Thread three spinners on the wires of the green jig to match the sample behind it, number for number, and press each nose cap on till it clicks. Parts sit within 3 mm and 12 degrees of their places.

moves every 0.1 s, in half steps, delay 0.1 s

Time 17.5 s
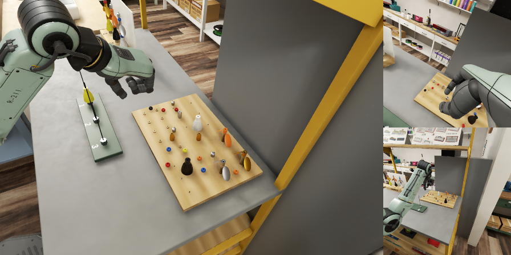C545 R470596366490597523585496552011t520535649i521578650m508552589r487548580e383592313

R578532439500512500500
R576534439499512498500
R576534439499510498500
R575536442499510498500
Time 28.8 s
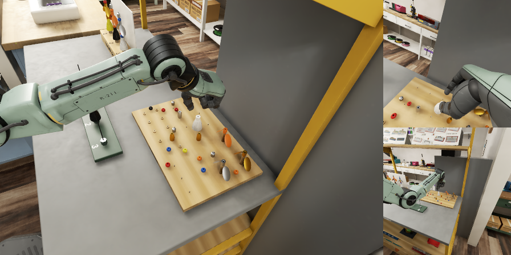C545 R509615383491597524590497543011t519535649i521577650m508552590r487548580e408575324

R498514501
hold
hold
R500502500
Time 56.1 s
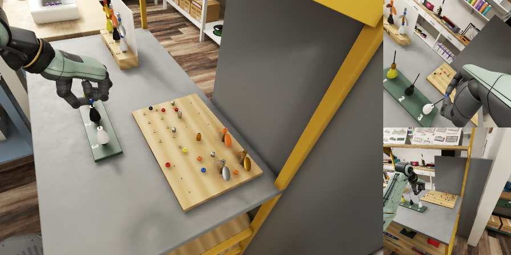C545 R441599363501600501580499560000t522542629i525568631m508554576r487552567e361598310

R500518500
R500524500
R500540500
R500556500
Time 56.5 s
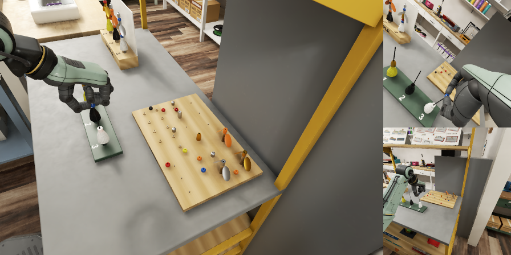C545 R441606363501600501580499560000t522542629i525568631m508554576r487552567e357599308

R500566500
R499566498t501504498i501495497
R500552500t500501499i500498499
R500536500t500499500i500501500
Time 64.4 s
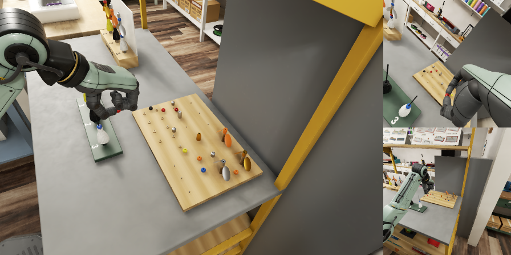C545 R451597359502600502578497562000t522542628i525568630m508553576r487551567e370597311

R427484528499506503500
R445504524501504502500
R469516513501502502500
R489520504
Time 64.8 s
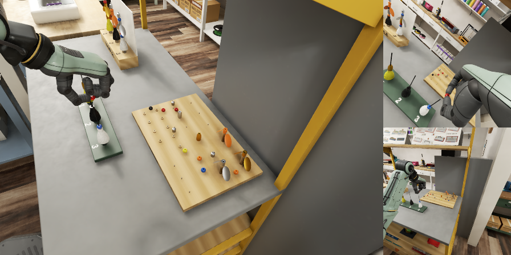C545 R441597363502600501580497560000t522542628i525568630m508553576r487551567e362598311

R496514501
hold
hold
hold
hold
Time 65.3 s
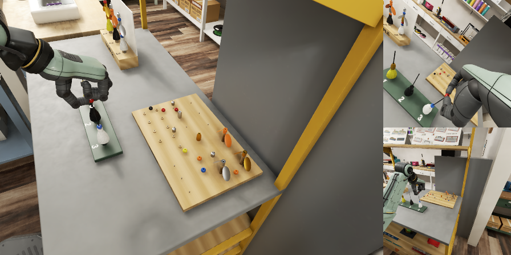C545 R441599363502600501580498560000t522542628i525568630m508553576r487551567e361598310

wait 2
R500504500
R501506502
R500510500
R500514500
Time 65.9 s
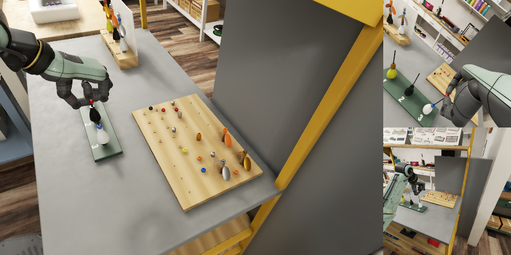C545 R441600363502600501580498560000t522542628i525568630m508553576r487551567e360599310

R500516500
R500520500
R500536500
R500550500
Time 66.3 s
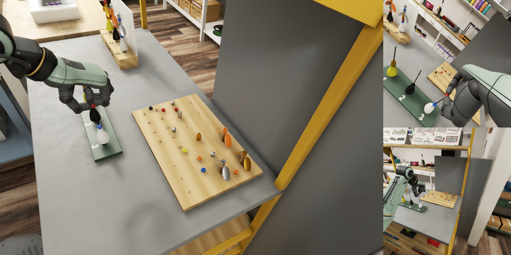C545 R441607363501600501580498560000t522542629i525568630m508553576r487551567e357599308

R500556500
R500554500t501505498i501496498m500501499
R500546500t500502499i500499499m500500499
R500532500t500499500i500501500m500499500
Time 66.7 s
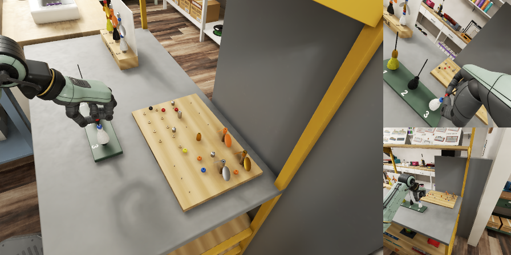C545 R441617363501600501580498560000t522542629i525568630m508554576r487551567e351600305

R500516500m500499501
R500508500t500499500i500501500
Rt500499500i500501500
Rt500497500i499503500
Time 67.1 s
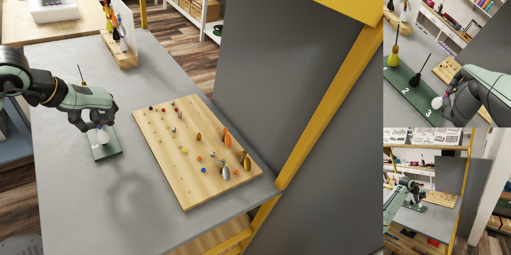C545 R441619363502600501580498560002t522540629i524570630m508553577r487551567e350600304

Rt500493500i499507500m500500504r500499504
Rt500495500m500500507r500498506
Rt501498500m500499508r500499506
R500498500m500500507r500499507
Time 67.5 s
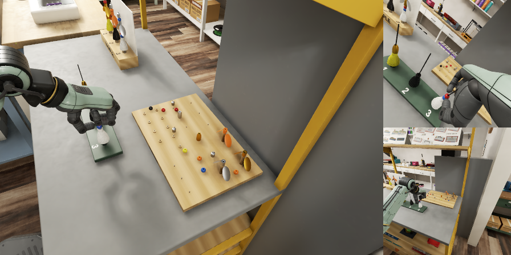C545 R441619363502600501580498560010t522535629i523577630m508552583r487550572e350600304

R500488500m500500506r500499506
R500472500r500499505
R500450500
R500430500
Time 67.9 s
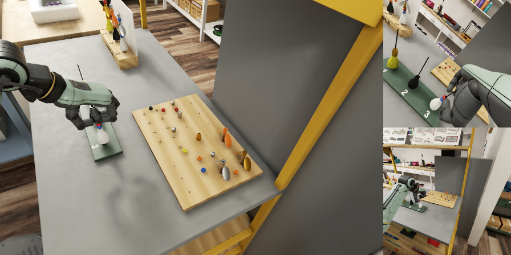C545 R441613363502600502580498560010t523535629i523577630m508552589r487548579e352600305

R500412500r500500501
R506404500
R535418503498502501500
R566444507500504500500
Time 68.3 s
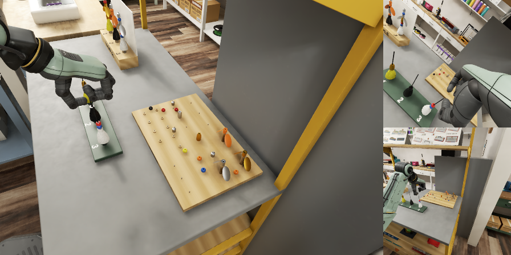C545 R446593363503600501581497559010t523535629i523577630m508552589r487548580e366597312

R589480511501506502500
R599508512500506500500
R601524509501506497500
R598532508501506497500
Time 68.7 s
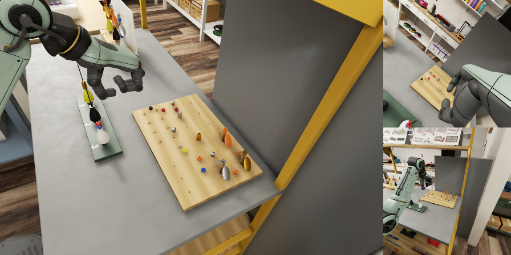C545 R467595366502600502583498555010t523536629i523577630m508552589r487548580e381592317

R596536509501506496500
R595540511501506496500
R595546511502508495500
R594548509502508495500
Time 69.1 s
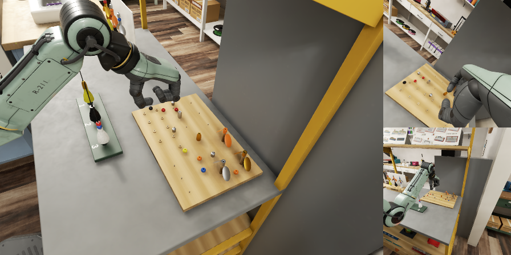C545 R488604368503600502586497551010t523536629i523577630m508552589r487548580e391588319

R590552509501506496500
R586556508501506496500
R575566508
R561570506502504495500
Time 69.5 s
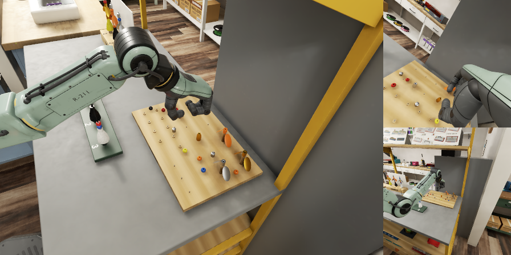C545 R506617370503600502587496548010t523536629i523577630m508552589r487548580e401581322

R539568503
R520560502501502496500
R506544500
R500530500
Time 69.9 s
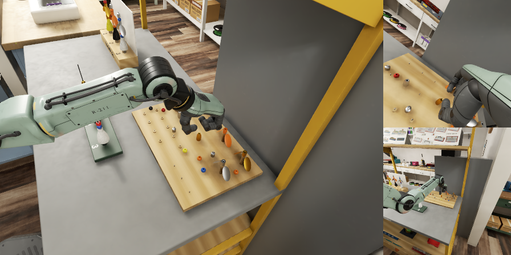C545 R510628370504600503588495547010t523536629i523577630m508552589r487548580e403580322

R498516501
hold
hold
hold
hold
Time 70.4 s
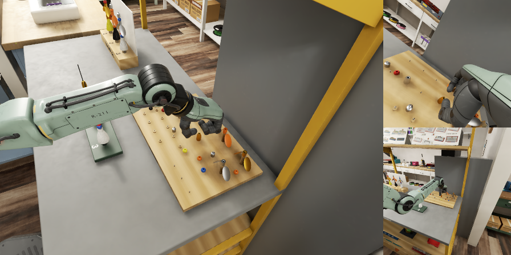C545 R510629371505600503588494547010t523536629i523577630m508552589r487548580e402580322

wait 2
R500510500
R500520500
R500526500
R501528502
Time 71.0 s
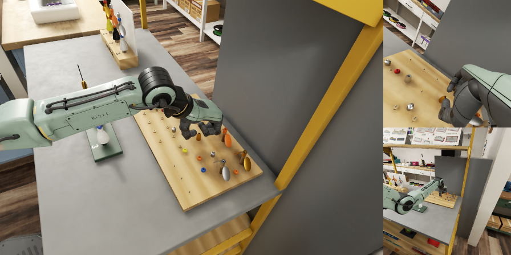C545 R510632371505600503588494547010t523536629i523577630m508552589r487548580e402580322

R500526500
R500518500t499501500i500498500
R500510500t500505500i501495500
R500504500
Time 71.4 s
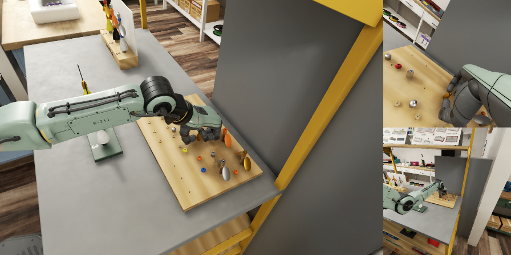C545 R510637371505600503588494547009t522536629i523576631m508552589r487548580e402580322

Ri500495500
Ri500495500
Ri501495500
Rt500499499i500499499
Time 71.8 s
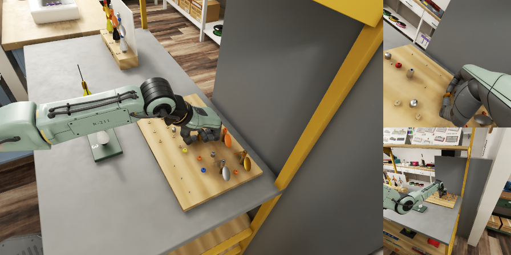C545 R511638371505600503588494547002t522540629i524570631m508552589r487548580e402580322

Rt501502497i501497497m500500497r500500497
Rt501506496i501494496m500500496r500500496
Rt501507497
R498490501t500508498i501493498m500500496r500500497
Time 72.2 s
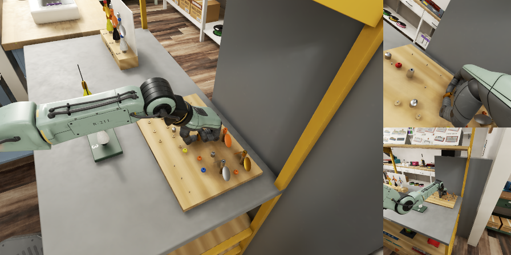C545 R510638371505600503588494547001t523540627i525568629m508552586r487549576e402580322

R498478501m500500496r500500497
R498460501t501508497i501492497m500500496r500500497
R493444498t502509496m500500496r500500497
R478428497i502491496m500500496r500501497
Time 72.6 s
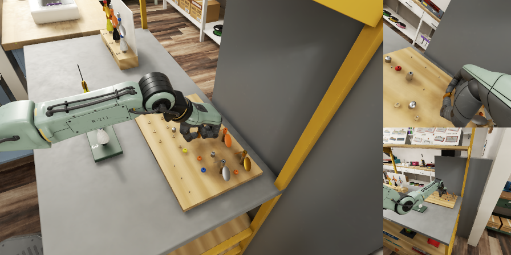C545 R510629371506600503588494547001t522541628i524568630m508553581r487549573e401581322

R456420496
R439422494500498500500m500501497r500501497
R425432492
R416440491
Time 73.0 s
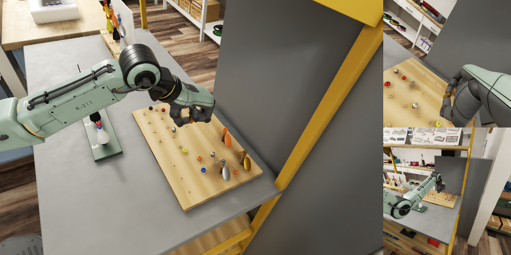C545 R499615369507600503588493548001t522541628i525568631m509553577r487550569e393586320

R413446492499498503500m500501499r500502498
R410448491
R410450491499498504500
R409454489499496504500
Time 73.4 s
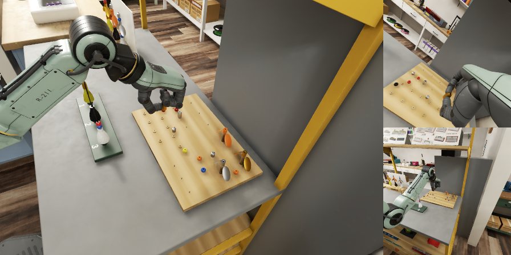C545 R478601367506600503587493549001t522541628i525568631m508554576r487552567e383591318

R408456490
R406460491
R404464491499498503500
R404476491
